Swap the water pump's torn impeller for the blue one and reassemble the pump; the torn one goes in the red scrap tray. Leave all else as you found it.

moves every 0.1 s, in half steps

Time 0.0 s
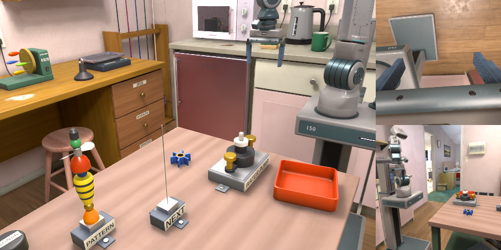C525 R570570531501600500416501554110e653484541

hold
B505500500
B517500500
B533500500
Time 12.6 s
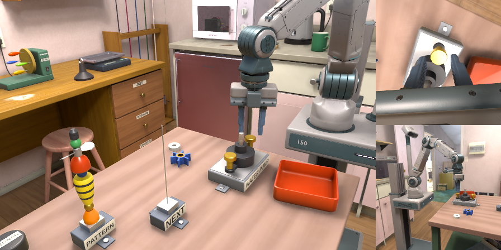C525 R538592427499600500599501484038e608493466

R503532499500508500500
R500520500
R500512500500502500500
R500506500
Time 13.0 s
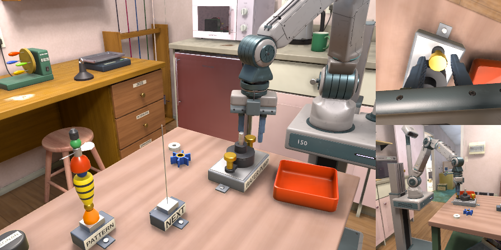C525 R538596427500600500598500481038e607494464

hold
R500500500500500500462
hold
R500500500
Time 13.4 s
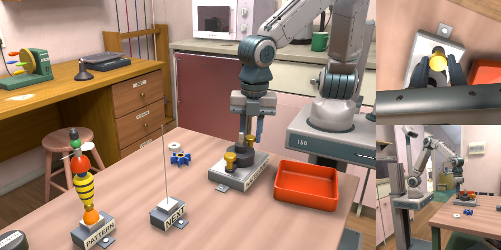C525 R538596427499600500598501480028e607494463

hold
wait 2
R500500500500454500500
R500500500500408500500
R500500500500388500500
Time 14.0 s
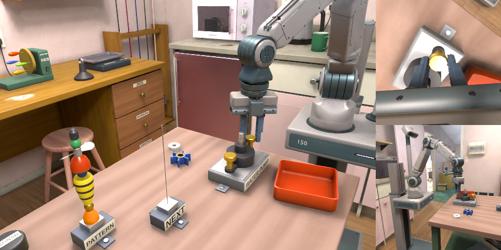C525 R538596427500600500599500513028e606494465

R500500500502388501500
R500500500502388501500
R500498500501388503500
R500498500499388502500
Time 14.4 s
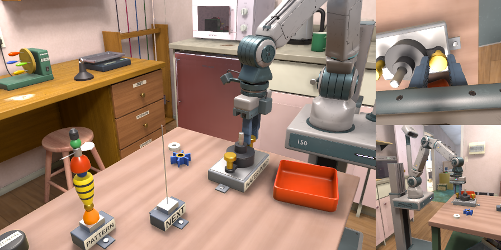C525 R538596427500600500558500582028e603493469

R500498500500388500500
R498498499502388501500
R498498499501388503500
R498498499501388503500
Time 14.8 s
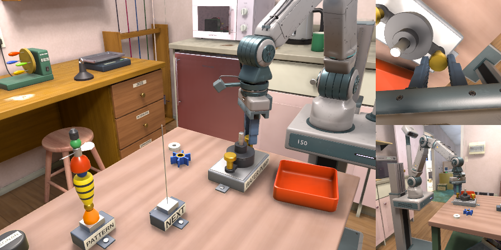C525 R538596427500600500479501598028e600493472

R498498499501388503500
R498498499501388503500
R498498499501388503500
R499498497503388503500
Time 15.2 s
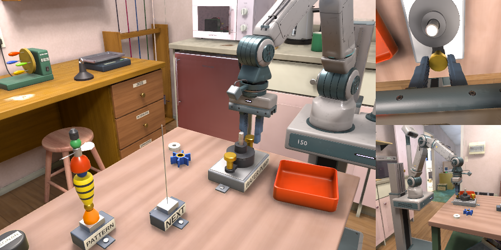C525 R538596427501600499414501551028e598493475

R499498497502388505500
R499498497501388504500
R499498497501388504500
R499498497501388504500
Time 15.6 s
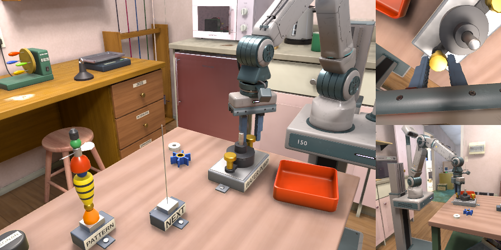C525 R538596427502600500404502472028e595493478

R499498497499388504500
R499498497499388504500
R501498498499388504500
R501498498499388504500
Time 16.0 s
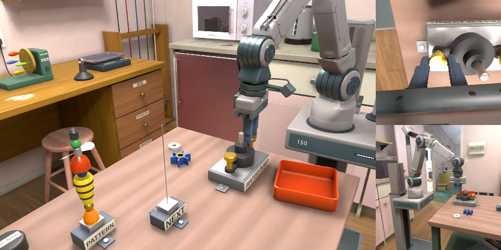C525 R538596427501600501456501410028e593493480

R500498500499388502500
R500498500499388502500
R500498500500396500510
R500498500500434500500
